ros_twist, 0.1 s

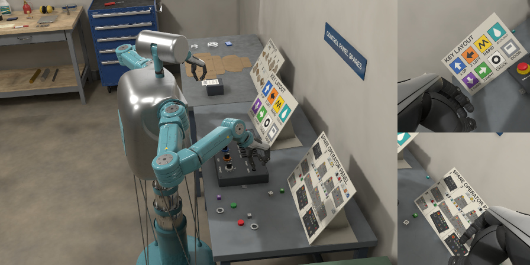R 313 -421 318, 1 0 -100, 100 0 1, 14, tips 15 26 124, 15 67 125, 7 43 74. L 311 420 319, 0 0 -100, -100 0 0, 8, tips 15 -35 125, 24 -58 125, 6 -59 126. Base. Camera -213 -1667 1304, 20 83 -53, 96 -27 -6

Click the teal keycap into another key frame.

right_twist: {linear: {x: 0.000, y: 0.000, z: 0.000}, angular: {x: 0.00, y: 0.00, z: 0.00}}
right_gripper: {position: 0.014}
right_thumb: {thumb_x: 0.000, thumb_y: 0.000, thumb_z: 0.000}
right_index: {index_x: 0.000, index_y: 0.000, index_z: 0.000}
right_middle: {middle_x: 0.000, middle_y: 0.000, middle_z: 0.000}
left_twist: {linear: {x: 0.000, y: 0.000, z: 0.000}, angular: {x: 0.00, y: 0.00, z: 0.00}}
left_gripper: {position: 0.009}
left_thumb: {thumb_x: 0.000, thumb_y: 0.000, thumb_z: 0.000}
left_index: {index_x: 0.000, index_y: 0.000, index_z: 0.000}
left_middle: {middle_x: 0.000, middle_y: 0.000, middle_z: 0.000}
cmd_vel: {linear: {x: -0.005, y: -0.004}, angular: {z: -0.18}}
